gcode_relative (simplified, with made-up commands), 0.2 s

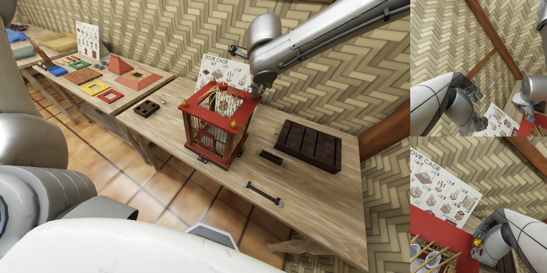R 643 -20 278, 0 0 -100, 91 -42 0, 20, tips 16 33 134, 26 69 136, 7 69 136, -11 47 60. L 634 150 581, 22 -26 -94, -60 72 -34, 42, tips 14 -22 134, 25 -80 135, 7 -80 135, -11 -80 131. Base. Camera 129 25 584, 61 20 -77, 31 -95 0

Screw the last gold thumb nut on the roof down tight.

T1 G91 G1 X0.3 Y0.2 Z1.7 A-0.1 B0.0 C7.1 S21.2
T1 M100 (thumb) -0.3 -2.5 0.3
T1 M100 (index) 0.2 2.5 0.3
T1 M100 (middle) -0.2 2.3 0.5
